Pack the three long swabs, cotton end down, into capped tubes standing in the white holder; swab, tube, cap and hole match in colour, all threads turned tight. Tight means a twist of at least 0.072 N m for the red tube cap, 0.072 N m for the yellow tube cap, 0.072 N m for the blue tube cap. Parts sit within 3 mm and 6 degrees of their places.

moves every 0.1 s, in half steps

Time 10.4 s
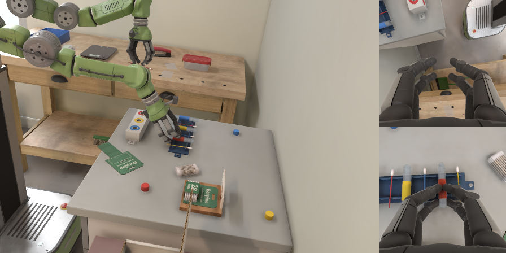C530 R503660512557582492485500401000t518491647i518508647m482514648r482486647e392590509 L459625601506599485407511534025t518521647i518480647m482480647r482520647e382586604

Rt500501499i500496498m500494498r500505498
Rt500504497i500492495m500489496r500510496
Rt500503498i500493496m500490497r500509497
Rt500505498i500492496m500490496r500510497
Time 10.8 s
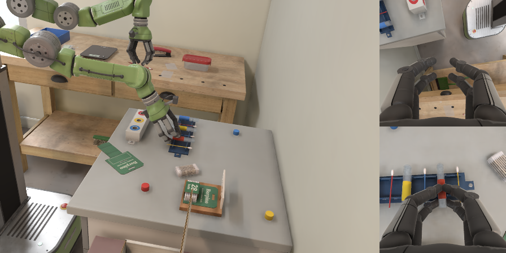C530 R503660511557582492485500401000t518493646i518506646m482512647r482487647e392590509 L459625601506599485407511534025t518521647i518480647m482480647r482520647e382586604

hold
R496492501502502500500
R494482501502504500500r500510496
R490468502508512498500t500503498i500494497m500492497r500508497
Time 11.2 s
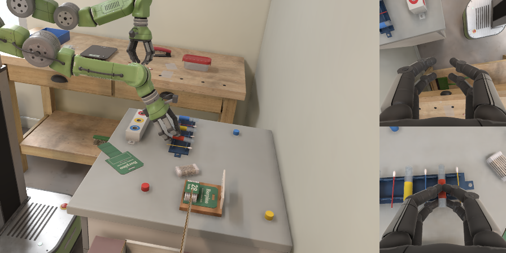C530 R502658512557582491484501401000t518493646i518505646m482511646r482487647e391590509 L459625601506599485407511534025t518521647i518480647m482480647r482520647e382586604

R487454505516526496500t500504498i500493497m500492497r500509497
R481448508523540493500
R485466508519530493500
R493488504508512498500i500493497r500509496
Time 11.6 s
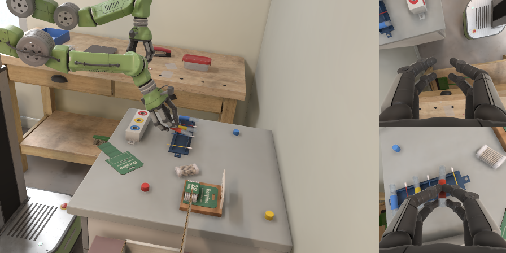C530 R499650513558581490464515408000t518493646i518505646m482511646r482487647e386590510 L459625601506599485407511534025t518521647i518480647m482480647r482520647e382586604

hold
Rt500503499r500508497
Rt500502499i500496498m500495498r500505498
hold
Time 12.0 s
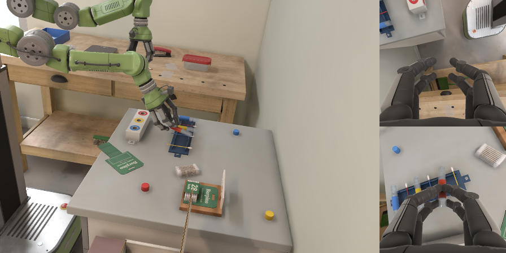C530 R500650513558581490463515408000t518493646i518505646m482511646r482487647e387590510 L459625601506599485407511534025t518521647i518480647m482480647r482520647e382586604

Rt500501499
Ri500497498r500506498
Ri500497499
Ri500497499
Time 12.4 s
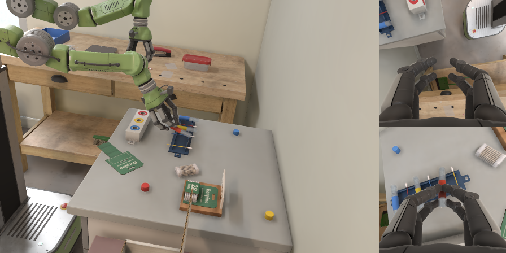C530 R499650513558581490463515408000t518492646i518505646m482511646r482487647e387590510 L459625601506599485407511534025t518521647i518480647m482480647r482520647e382586604

hold
R500500498498496500500
R503504495494490501500
R507508494490482502500t500503499i500496498
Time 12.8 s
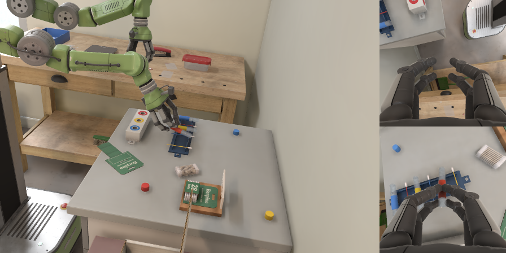C530 R500650513558581490465514407000t518492646i518505646m482511646r482487647e387590510 L459625601506599485407511534025t518521647i518480647m482480647r482520647e382586604

R509512494486476503500
R509516494484476504500
R507518494486480503500i500496499
R503518495492486502500
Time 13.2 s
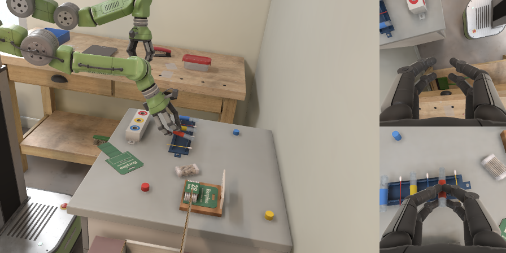C530 R502654512557582491482502402000t518492646i518505646m482511646r482487647e391589509 L459625601506599485407511534025t518521647i518480647m482480647r482520647e382586604

R499520496496492501500
R500516498498496500500
R498516499
R498514499t500502499i500497498
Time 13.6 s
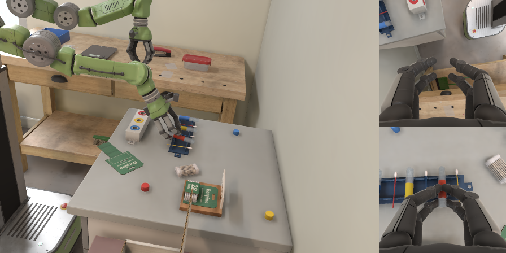C530 R503658512557582492486500401000t518492646i518505646m482511646r482487647e392590509 L459625601506599485407511534025t518521647i518480647m482480647r482520647e382586604

R498512500
R498508500
Rt500501500i500497499m500495499r500506498
Rt500497500i500503500m500500499r500501499
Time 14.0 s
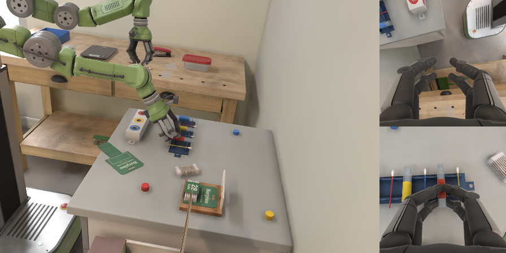C530 R503660512557582492486500401000t518492646i518506646m482512647r482487647e392590509 L459625601506599485407511534025t518521647i518480647m482480647r482520647e382586604

Rt500490501i500511501m500506500r500496500
Rt500488501i500514501m500508500r500493500
Rm500508500r500493500
Rm500505500r500496500
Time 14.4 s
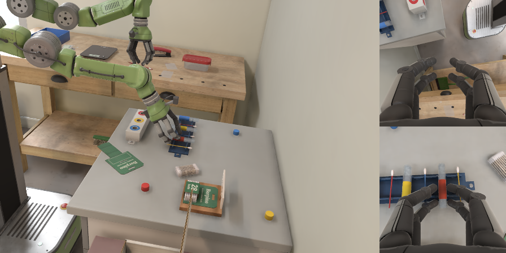C530 R503660512557582492486500401021t518481647i518518647m482519647r482481647e392590509 L459625601506599485407511534025t518521647i518480647m482480647r482520647e382586604

Rm500502500
hold
hold
R498496499
R496494499500498500500
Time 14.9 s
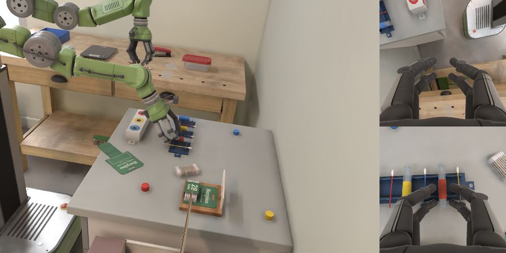C530 R503660512557582492486500401025t518480647i518520647m482521646r482480647e392590509 L459625601506599485407511534025t518521647i518480647m482480647r482520647e382586604

R496492501
R496490501500498498500
R496490501
R496494499500498500500
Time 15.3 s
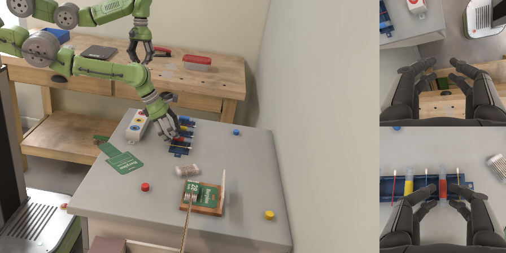C530 R502659512557582492487500401025t518480647i518520647m482521646r482480647e391590509 L459625601506599485407511534025t518521647i518480647m482480647r482520647e382586604

hold
hold
hold
R500498500t500501500i500499500r500501500
R500496498t500505498i500493498m500495498r500506498
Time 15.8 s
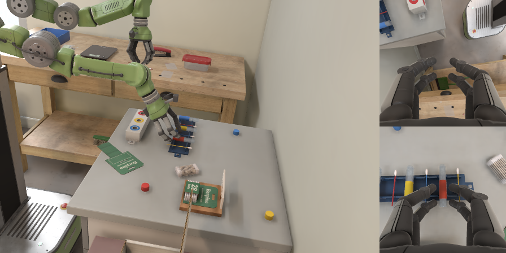C530 R503658512557582493488500401024t518480647i518520647m482521646r482480647e391590509 L459625601506599485407511534025t518521647i518480647m482480647r482520647e382586604

R500496498t500503500i500497500m500498500r500503500
Rt500505500i500495500m500496500r500505500
Ri500496501
Rt500505500i500495500m500496500r500504500
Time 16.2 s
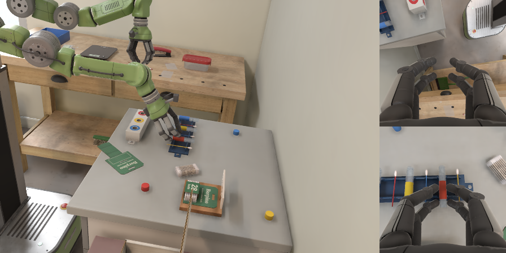C530 R503658512557582493488500401012t518486647i518514647m482517646r482485647e392590509 L459625601506599485407511534025t518521647i518480647m482480647r482520647e382586604

Rt500505500i500495500m500496500r500505500
Rt500505500i500494500m500501500r500501500
Rt500505500i500495500m500501500r500499500
Rt500505500i500494500
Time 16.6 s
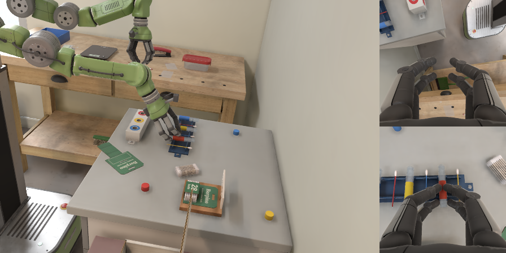C530 R503658512557582493488500401000t518492647i518508647m482517647r482485647e392590509 L459625601506599485407511534025t518521647i518480647m482480647r482520647e382586604

Rt500505500
Rt500503499i500494498m500494499r500507498
Rt500503498i500493497m500493498r500509498
Rt500503498m500493498
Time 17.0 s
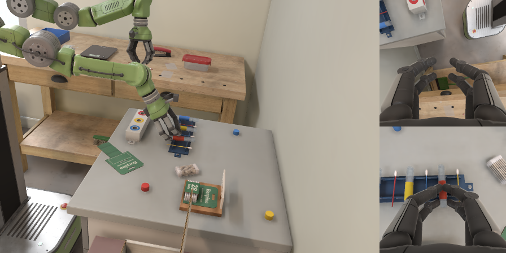C530 R503658512557582493488500401000t518493647i518506647m482516647r482487647e392590509 L459625601506599485407511534025t518521647i518480647m482480647r482520647e382586604

hold
hold
Rt500502499i500496498m500495499r500506498
R498500499500502500500t500496500i500503499m500498499r500501499
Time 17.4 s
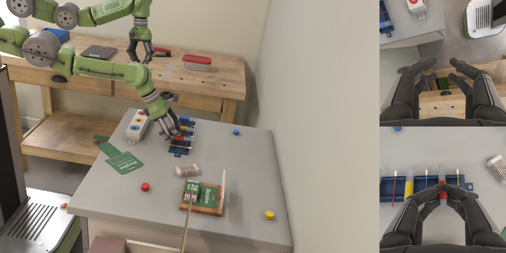C530 R503658512557582493488500401000t518493647i518506647m482516647r482487647e392590509 L459625601506599485407511534025t518521647i518480647m482480647r482520647e382586604

Rt500490500i500510500m500502500r500496500
Rt500489500i500512500m500503500r500494500
Rm500503500
hold
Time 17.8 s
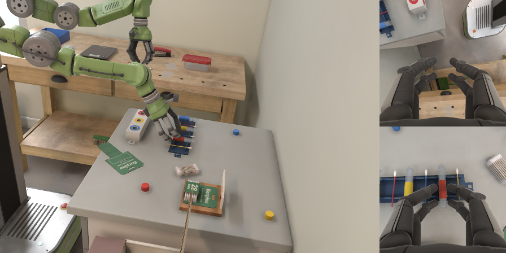C530 R503658512557582492487500401019t518482647i518517647m482518647r482482647e392590509 L459625601506599485407511534025t518521647i518480647m482480647r482520647e382586604

R498500500
R498502500
R498502499
R498500499
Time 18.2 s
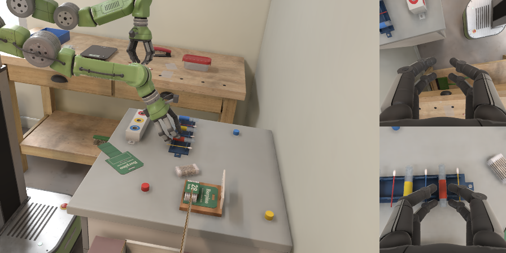C530 R503659512557582492487500401021t518482647i518518647m482519647r482481647e392590509 L459625601506599485407511534025t518521647i518480647m482480647r482520647e382586604

hold
Rt500503500i500497500m500497500r500504500
Rt500505500i500495500m500495500r500506500
Rt500505500i500495500m500495500r500506500
Rt500505500i500495500m500495500r500506499
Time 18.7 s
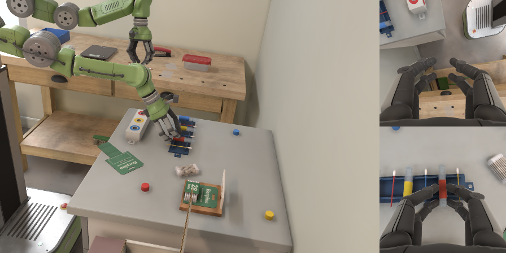C530 R503659512557582492487500401012t518486647i518514647m482516647r482485647e392590509 L459625601506599485407511534025t518521647i518480647m482480647r482520647e382586604

Rt500505500i500495500m500499500r500501499
Rt500505500i500495500r500501499
Rt500505500i500495500m500500499
Rt500505500i500495500
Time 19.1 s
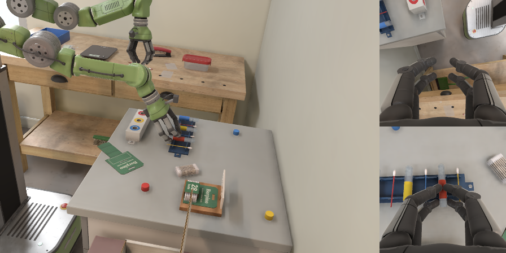C530 R503659512557582492487500401000t518493647i518508647m482516647r482485647e392590509 L459625601506599485407511534025t518521647i518480647m482480647r482520647e382586604

Rt500501500i500498499m500496499r500503499
Rt500503498i500494497m500491497r500508497
Rt500504497i500493496m500489496r500510496
hold
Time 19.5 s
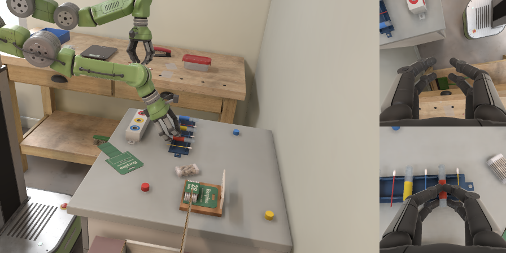C530 R503659512557582492487500401000t518494646i518506646m482515646r482486646e392590509 L459625601506599485407511534025t518521647i518480647m482480647r482520647e382586604

Rt500501499i500497498m500494498r500506498
Ri500497499
hold
R498496499502500500500
R496488501502502500500i500497499
R493476504504508499500
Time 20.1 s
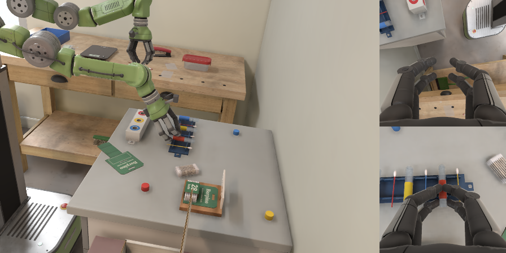C530 R503658512557582493486501401000t518493646i518506646m482515646r482486647e392590509 L459625601506599485407511534025t518521647i518480647m482480647r482520647e382586604

R487460507512520497500
R483448508521532495500
R476446512531548491500
R471450515537562489500
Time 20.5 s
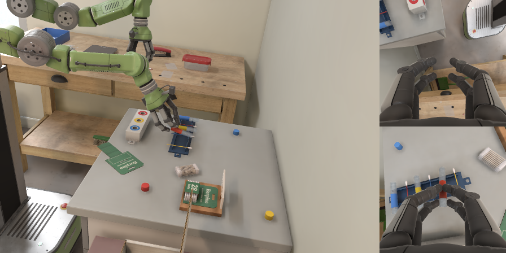C530 R500648514558581491464516408000t518493646i518506646m482515646r482486647e386590509 L459625601506599485407511534025t518521647i518480647m482480647r482520647e382586604

R463456519542568488500
R462462521544568486500
R459468528545568483500
R456470531545568483500
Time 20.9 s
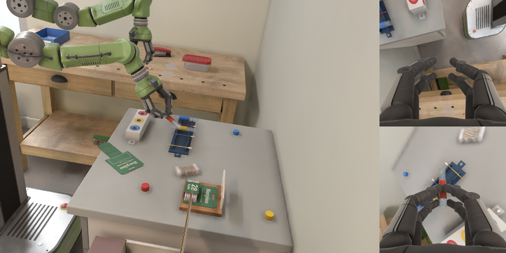C530 R492640518561578487430546446000t518493646i518506646m482515646r482486647e378593511 L459625601506599485407511534025t518521647i518480647m482480647r482520647e382586604

R452474534547568483500
R453478536549566480500
R454482540548564478500
R454486540550564478500e463514507
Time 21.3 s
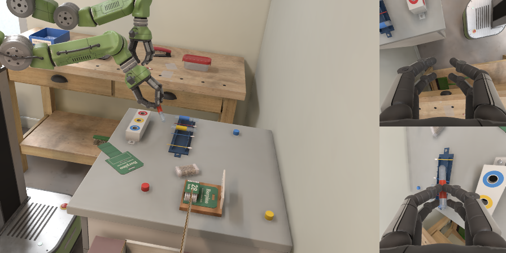C530 R482635526565574483425566503000t518493646i518506646m482515646r482486647e369597513 L459625601506599485407511534025t518521647i518480647m482480647r482520647e382586604

R456488541552564476500e466512504
R458492541552562476500
R460496540554560475500
R464498539555558473500
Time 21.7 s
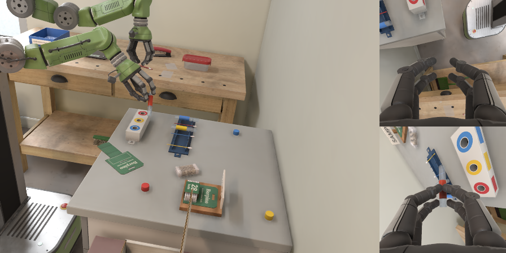C530 R475633534569570480447567552000t518493646i518506646m482515646r482486647e361601513 L459625601506599485407511534025t518521647i518480647m482480647r482520647e382586604

R467500536555558473500
R471502535557556472500
R477504534559554472500
R482504529559552472500
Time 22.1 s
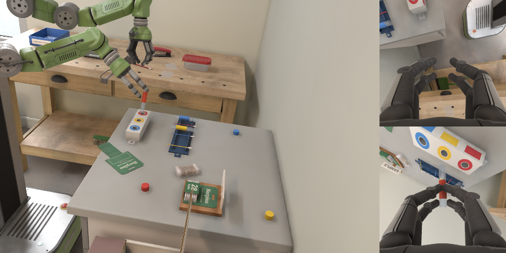C530 R468634543574563478495539592000t518493646i518506646m482515646r482486647e358605514 L459625601506599485407511534025t518521647i518480647m482480647r482520647e382586604

R487506524553546473500
R490506519546538477500
R493504512533526484500
R495504505520516489500
